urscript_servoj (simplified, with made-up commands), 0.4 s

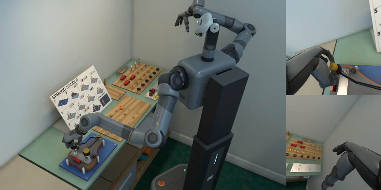R joints 61 87 -32 123 80 -85 53, 550 -254 501, 0 0 -100, 100 0 0, 96, tips 17 -13 122, 29 106 123, 6 107 125, -18 107 121. L joints -36 36 34 105 24 -62 45, 248 705 131, 0 0 -100, -42 -91 0, 9, tips 17 -28 107, 25 -63 108, 6 -44 68, -13 -41 60. Torso joints 759. Base. Camera -789 953 1287, 65 -44 -62, -54 -84 3
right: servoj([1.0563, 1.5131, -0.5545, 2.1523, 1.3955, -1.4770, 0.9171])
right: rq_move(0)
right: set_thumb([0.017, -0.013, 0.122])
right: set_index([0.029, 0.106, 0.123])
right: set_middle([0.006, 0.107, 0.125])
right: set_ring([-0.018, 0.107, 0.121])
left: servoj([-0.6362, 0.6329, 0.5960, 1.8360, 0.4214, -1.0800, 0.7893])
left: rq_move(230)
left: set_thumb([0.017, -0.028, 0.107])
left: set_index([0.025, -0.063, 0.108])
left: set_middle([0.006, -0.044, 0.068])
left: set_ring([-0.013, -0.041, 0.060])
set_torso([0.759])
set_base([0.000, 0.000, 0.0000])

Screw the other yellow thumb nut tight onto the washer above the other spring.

right: servoj([1.0554, 1.5141, -0.5542, 2.1526, 1.3954, -1.4762, 0.9168])
left: servoj([-0.7788, 0.7793, 0.6383, 1.7753, 0.9430, -0.8379, 0.1873])
left: rq_move(255)
left: set_thumb([0.020, -0.044, 0.101])
left: set_index([0.024, -0.046, 0.099])
left: set_middle([0.006, -0.044, 0.065])
left: set_ring([-0.013, -0.042, 0.058])
set_base([0.000, 0.000, -0.0005])
